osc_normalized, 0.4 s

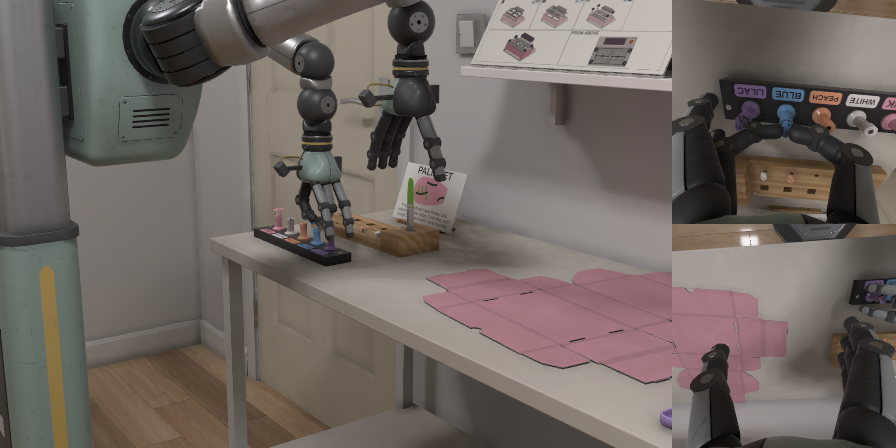R 462 -225 208, 0 0 -100, -1 100 0, 126, tips 0 -75 145, 23 74 147, 0 74 147, -23 74 147. L 447 39 57, -4 -3 -100, 1 100 -3, 4, tips 0 14 127, 23 -79 144, 0 -8 129, -23 -79 144. Base. Camera -445 -1340 448, 55 80 -23, 83 -56 -1

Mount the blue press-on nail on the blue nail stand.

[0.005, -0.002, -0.003, 0.000, 0.000, 0.000, -1.00, 0.000, 0.000, 0.000, 0.000, 0.000, 0.000, 0.000, 0.000, 0.000, 0.000, 0.000, 0.000, 0.002, -0.004, 0.085, 0.000, 0.000, 0.000, 1.00, 0.000, 0.000, 0.000, 0.000, 0.000, 0.000, 0.000, 0.000, 0.000, 0.000, 0.000, 0.000, 0.000, 0.000, 0.000]
